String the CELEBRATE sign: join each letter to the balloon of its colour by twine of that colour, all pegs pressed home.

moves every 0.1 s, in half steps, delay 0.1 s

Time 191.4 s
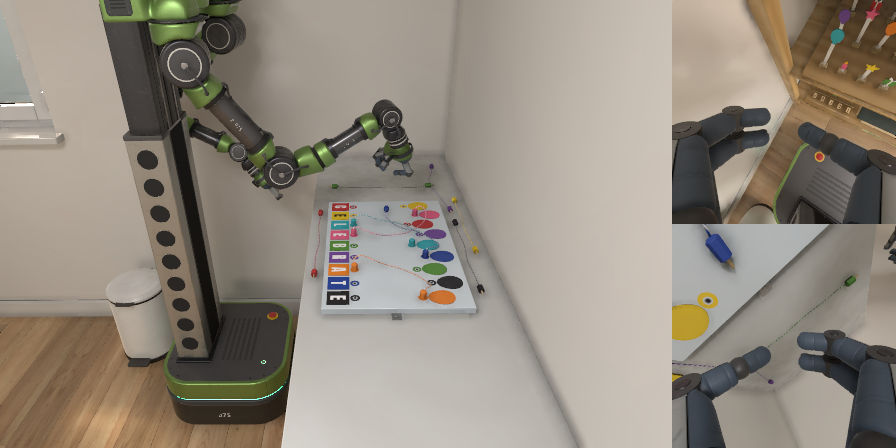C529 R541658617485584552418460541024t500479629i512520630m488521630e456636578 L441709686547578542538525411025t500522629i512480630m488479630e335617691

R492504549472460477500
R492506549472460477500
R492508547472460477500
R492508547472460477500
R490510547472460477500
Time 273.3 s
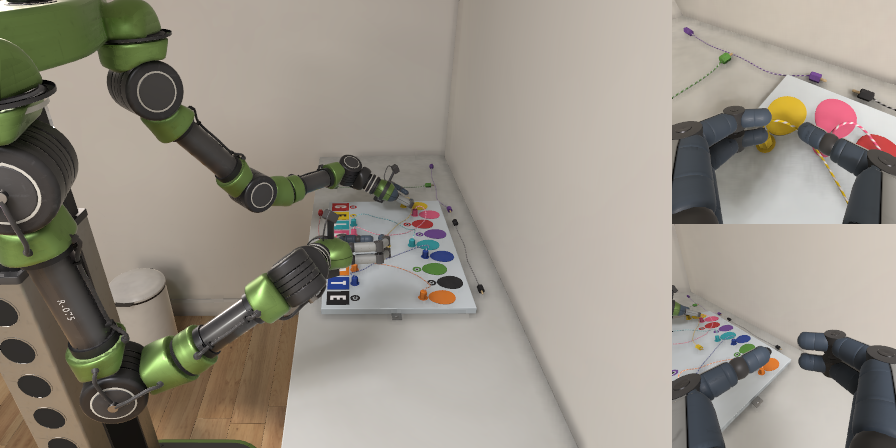C529 R518625457584511553554475420025t500478629i512521630m488521631e405651395 L555676603576551542544507411027t500521629i512480630m488475636e440635538

L462444475492494505500m500503496
L469438467483488511500m500508494
L476442458475480516500
L476448450468476521500
L477458440466474523500m500502499
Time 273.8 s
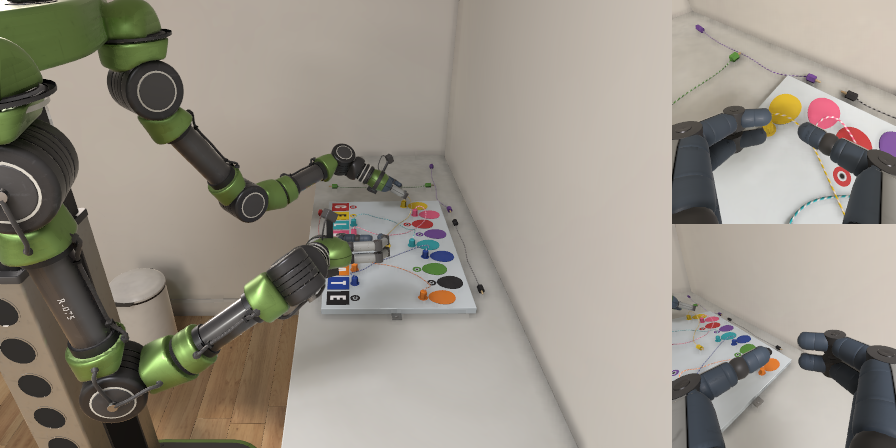C529 R518625457584511553554475420025t500478629i512521630m488521631e405651395 L549667599571557542548503413025t500521629i512480630m488477632e436639534

L476468432466472525500
L474478425466472525500
L475484421465472527500
L475490421465470527500
L477496420465470527500
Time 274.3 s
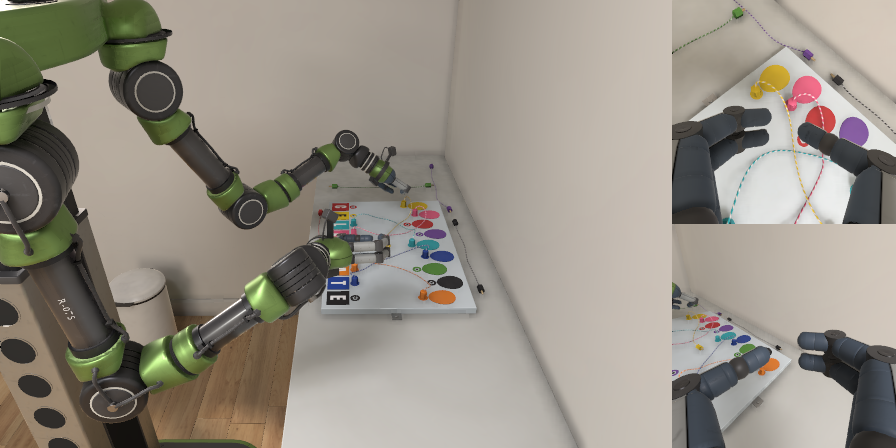C529 R518625457584511553554475420025t500478629i512521630m488521631e405651395 L544661584551578537565493425025t500521629i512480630m488479631e436641528

L477500422466470525500
L477502422466470525500
L477506424466470525500
L477508424465470527500
L478512426467470527500
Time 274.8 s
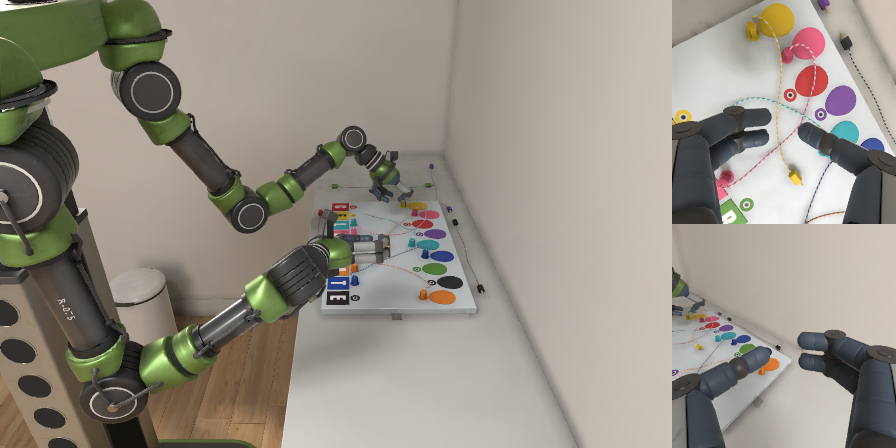C529 R518625457584511553554475420025t500478629i512521630m488521631e405651395 L539662569530592525580490441025t500521629i512480630m488479631e438641525

L478516426467470527500
L480522430468468525500
L480526432468468525500
L481528438470470523500
L483528446474474522500
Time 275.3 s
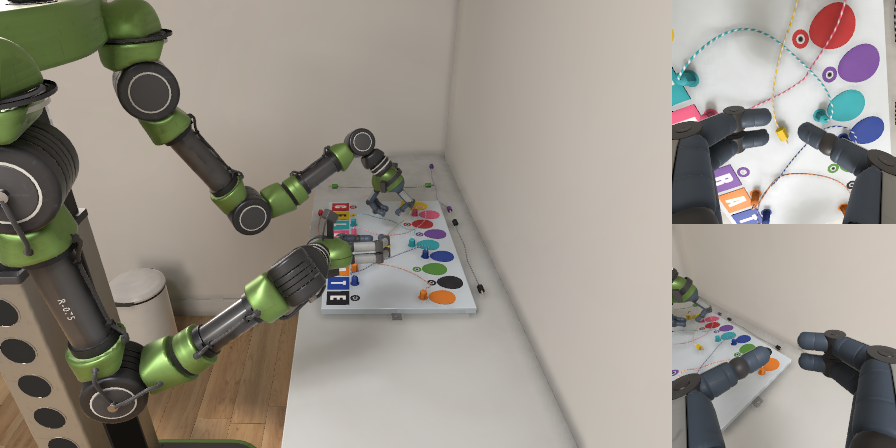C529 R518625457584511553554475420025t500478629i512521630m488521631e405651395 L536666556511599510591494459025t500521629i512480630m488479631e440641523

L486524457478480518500
L489520467485484515500
L492512477489490509500
hold
L497500494498498502500
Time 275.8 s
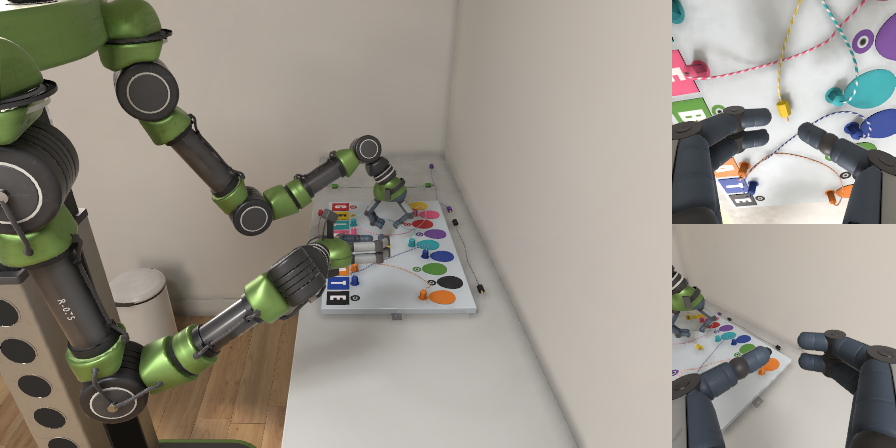C529 R518625457584511553554475420025t500478629i512521630m488521631e405651395 L533671548498600496596501473025t500521629i512480630m488479631e441640521

hold
hold
hold
L498524500500488500500
L498548502500478500500
L498566500500478500500
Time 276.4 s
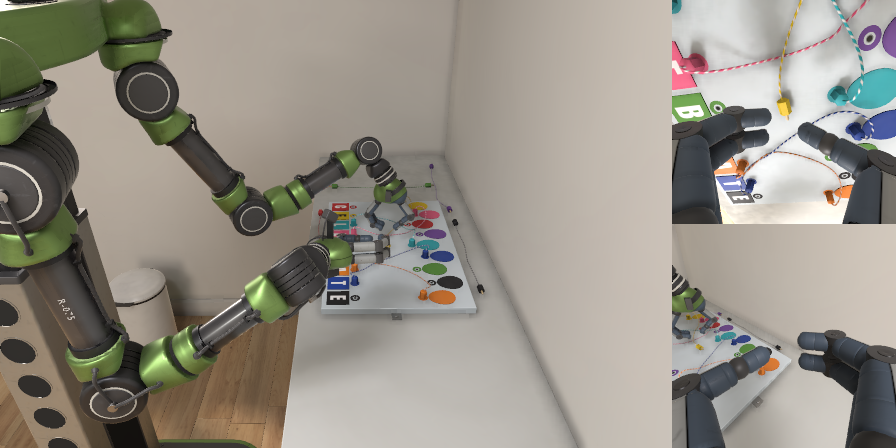C529 R518625457584511553554475420025t500478629i512521630m488521631e405651395 L533674547497600495598501478025t500521629i512480630m488479631e441641521

L498566500
L496554498
L498538500
L498524500
L498516500
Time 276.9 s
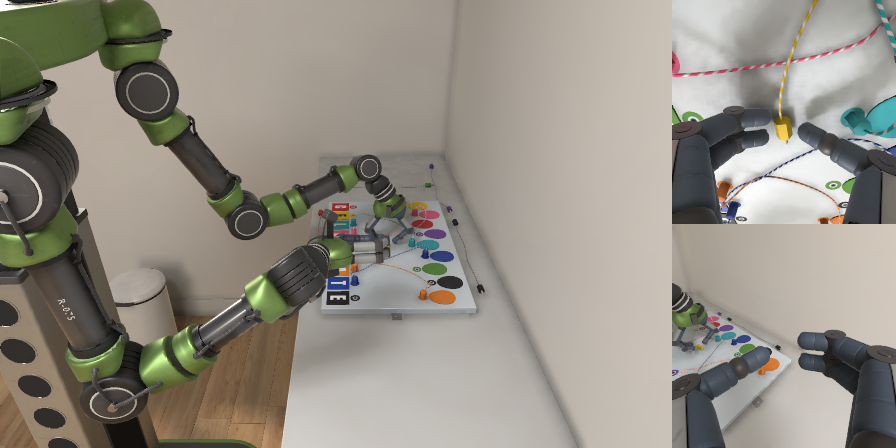C529 R518625457584511553554475420025t500478629i512521630m488521631e405651395 L533684548498600495599501484025t500521629i512480630m488479631e438642520

hold
hold
hold
Lt500497501i500504501m500505500
Lt500496501
Li500505500m500505499
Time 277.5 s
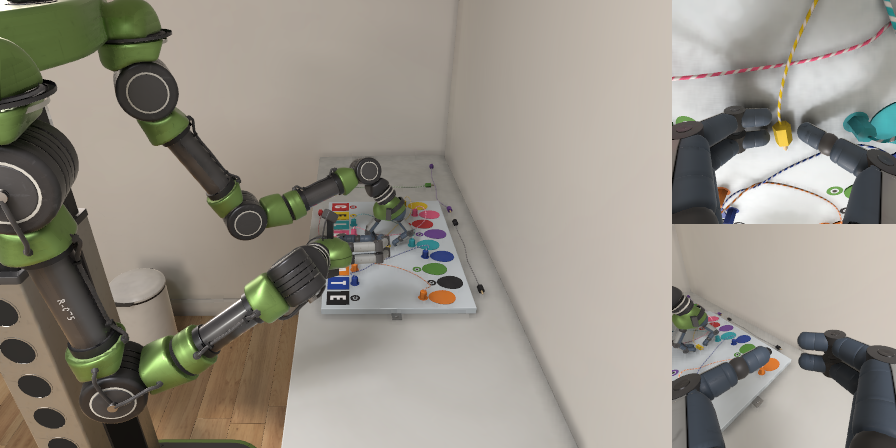C529 R518625457584511553554475420025t500478629i512521630m488521631e405651395 L533685548498600495599501484020t500519629i512483631m488482631e438642519

Lt500495501i500505500m500505500
Lt500495500i500505500m500505500
Lt500495500i500505500m500505500
Lt500499500i500505500m500501500
Lt500501500i500506500
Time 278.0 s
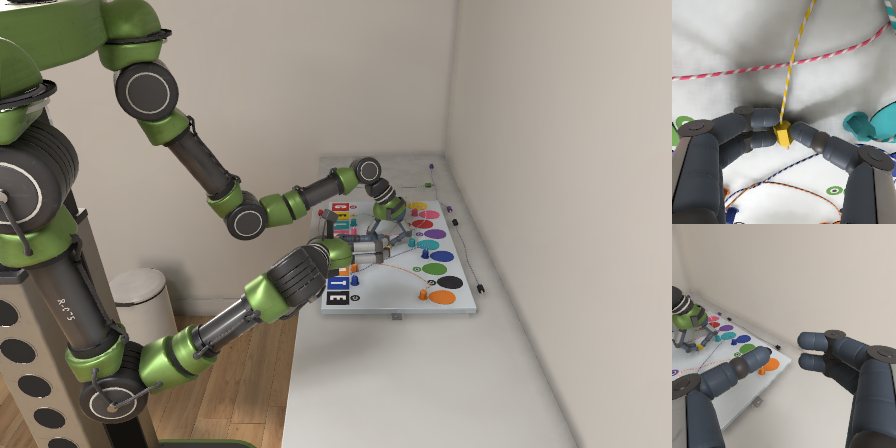C529 R518625457584511553554475420025t500478629i512521630m488521631e405651395 L533685548498600495599501484010t500514630i512489631m488487631e438642519

hold
Li500506499
L498502498i500506499
Li500506499
Li500506499
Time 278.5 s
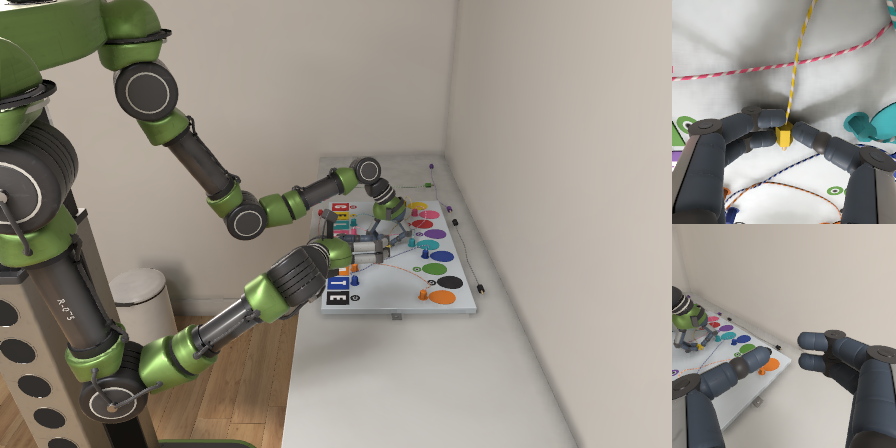C529 R518625457584511553554475420025t500478629i512521630m488521631e405651395 L533685548498600495599501484008t500516629i512495631m488486631e438642519

Lt500499500i500501499m500501499
Lt500497498i500502498m500503498
Lt500495498i500502498m500504498
L498500498
L496492498
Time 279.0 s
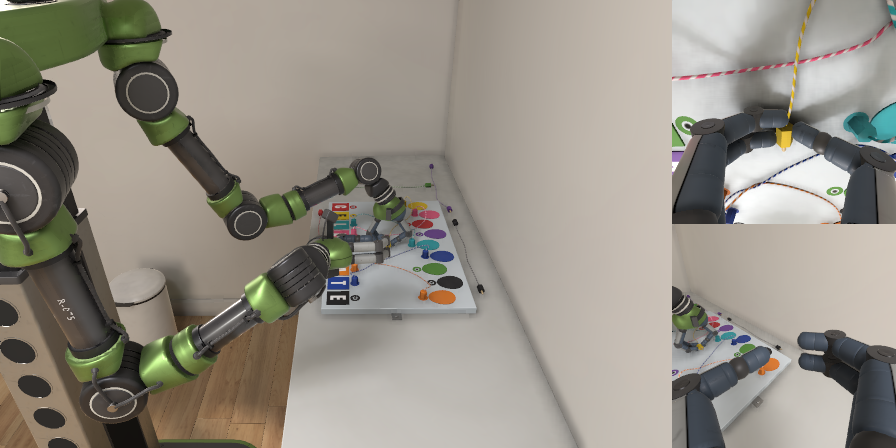C529 R518625457584511553554475420025t500478629i512521630m488521631e405651395 L533685548498600495599501484007t500515629i512496630m488487630e438642519

L496482500
L498476502502504496500
L499472506507510493500
L501470512511518487500
L500464518514524481500
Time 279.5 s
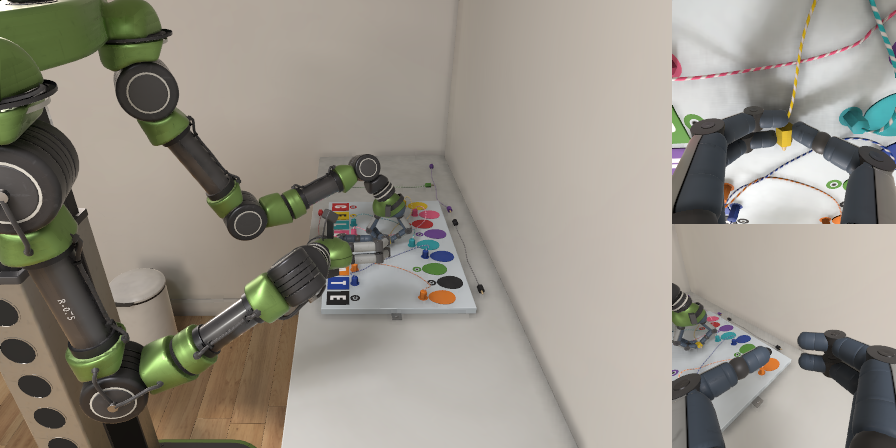C529 R518625457584511553554475420025t500478629i512521630m488521631e405651395 L533682548500600497598500482006t500515629i512496630m488487630e438642519

L500458524516530477500
L499454532518534474500
L497454538523538472500
L492458541523538472500
L490464545523538472500
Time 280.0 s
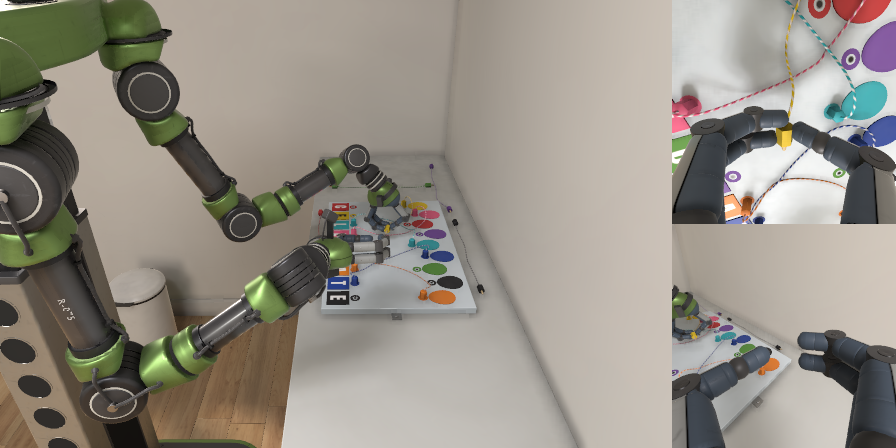C529 R518625457584511553554475420025t500478629i512521630m488521631e405651395 L533674555518598508590487458006t500515629i512496630m488487630e433644520

L487468551523538472500
L485474553525538472500
L481478555525538470500
L479482556525536470500
L479484560525536470500
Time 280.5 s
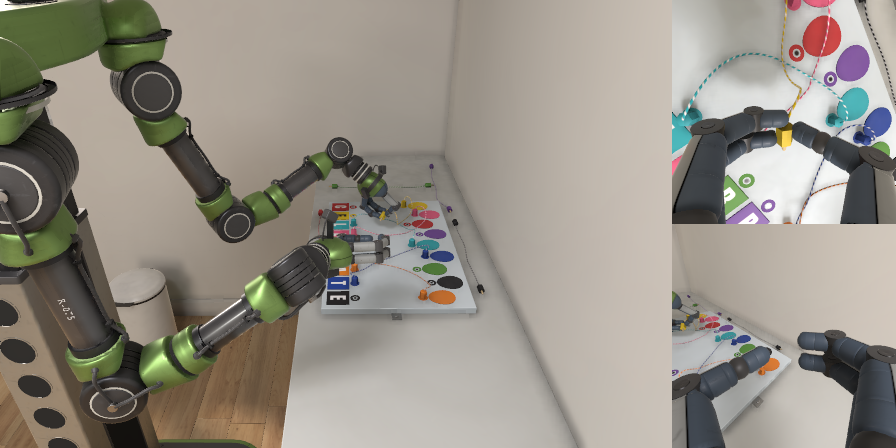C529 R518625457584511553554475420025t500478629i512521630m488521631e405651395 L531669566540590516573480434006t500515629i512496630m488487630e427646522

L477488560525536470500
L477490560527536470500
L475492560527536470500
L473492560527534470500
L471494560525534470500
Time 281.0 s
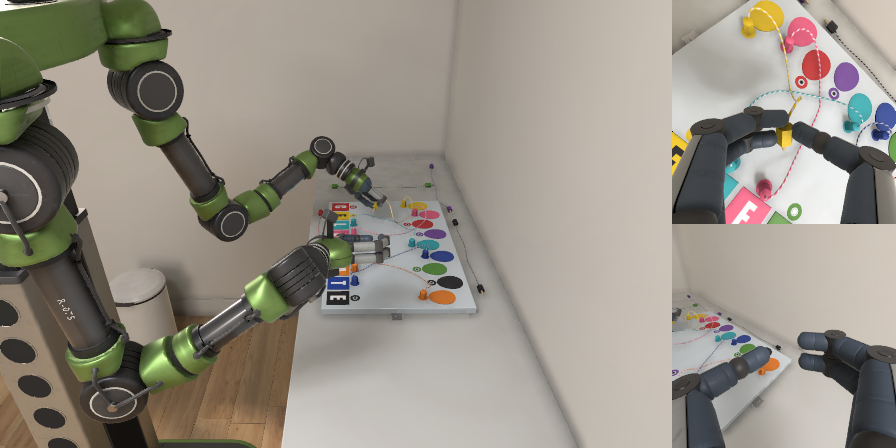C529 R518625457584511553554475420025t500478629i512521630m488521631e405651395 L527667578561578518550480416006t500515629i512496630m488487630e423646525

L469494557525534470500
L465496555525534468500
L461498551527534468500
L458504546527534468500
L456510540527534468500
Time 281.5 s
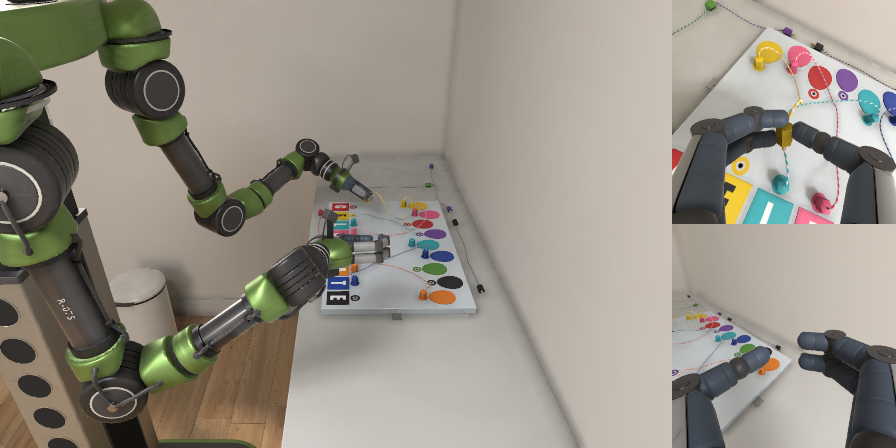C529 R518625457584511553554475420025t500478629i512521630m488521631e405651395 L521666589579560514526488404006t500515629i512496630m488487630e420646530

L455518532525534468500
L456526524525534468500
L464534517523532472500
L473538510520528474500
L482536504518524479500
